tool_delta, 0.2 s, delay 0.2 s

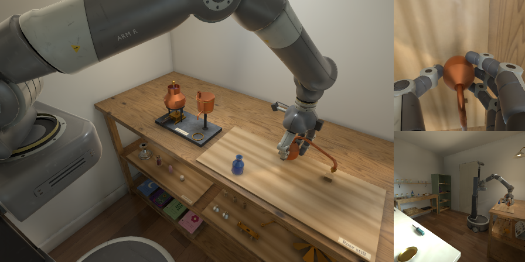R 325 506 560, 2 100 2, 76 -3 65, 53, tips 0 -41 175, 30 19 178, 0 36 178, -30 22 178. Camera 572, -1 60 80, 100 1 0

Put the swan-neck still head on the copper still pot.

R500503424500500500485t500515497i500494497m500491499r500494498
